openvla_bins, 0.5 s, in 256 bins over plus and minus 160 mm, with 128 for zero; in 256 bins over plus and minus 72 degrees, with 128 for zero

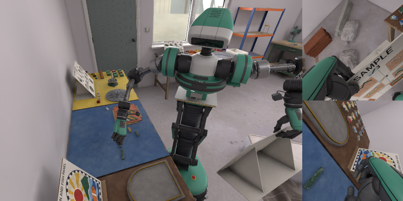R -204 245 906, -47 81 34, 34 52 -78, 11, tips 18 29 107, 18 65 108, 6 44 74, -10 40 66, -22 39 59. L 567 148 676, -12 67 73, -30 -73 62, 0, tips 15 -36 124, 21 -50 125, 4 -49 124, -12 -47 121, -27 -53 109. Base. Camera 837, 3 -84 -55

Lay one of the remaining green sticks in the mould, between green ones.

128 128 128 128 128 128 30 128 128 128 128 128 128 128 128 128 128 128 128 128 128 128 128 128 129 129 128 128 2 128 127 128 128 128 128 128 129 128 128 128 128 128 128 128 128 125 123
